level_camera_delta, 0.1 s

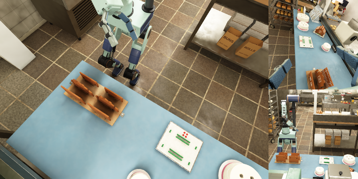R -8 423 373, 46 50 -73, -50 -53 -68, 138. Base. Camera 819, 5 92 39, 100 -5 0

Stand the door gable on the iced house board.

R459542514503486530500
